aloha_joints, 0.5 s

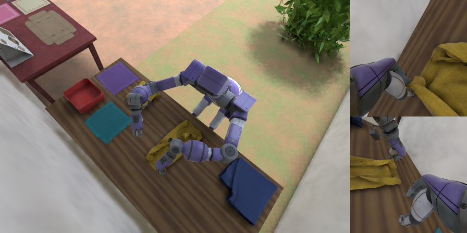R joints 102 39 -28 91 72 -96 -9, 604 -200 125, 0 0 -100, 72 69 1, 52, tips 15 13 124, 21 80 125, 4 80 125, -13 81 122. L joints 129 25 -89 85 55 -74 39, 675 71 53, 10 29 -95, -94 34 0, 0, tips 16 -35 125, 21 -50 126, 5 -49 126, -13 -47 121. Torso joints 250. Base. Camera 817 210 1196, -36 -26 -89, -67 74 6
[2.257, 0.434, -1.553, 1.480, 0.961, -1.298, 0.676, 0.00, 0.016, -0.035, 0.125, 0.021, -0.050, 0.126, 0.005, -0.049, 0.126, -0.013, -0.047, 0.121, 1.772, 0.672, -0.489, 1.596, 1.249, -1.676, -0.155, 0.54, 0.015, 0.013, 0.124, 0.021, 0.080, 0.125, 0.004, 0.080, 0.125, -0.013, 0.081, 0.122, 0.250, 0.000, 0.000, 0.000]

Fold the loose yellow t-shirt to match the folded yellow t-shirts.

[2.261, 0.313, -1.651, 1.448, 0.858, -1.316, 0.690, 0.00, 0.020, -0.073, 0.107, 0.018, -0.028, 0.114, 0.005, -0.037, 0.119, -0.013, -0.048, 0.121, 1.713, 0.760, -0.443, 1.725, 1.237, -1.693, -0.016, 0.54, 0.015, 0.013, 0.124, 0.021, 0.081, 0.125, 0.004, 0.081, 0.125, -0.013, 0.081, 0.122, 0.251, 0.000, 0.000, 0.000]
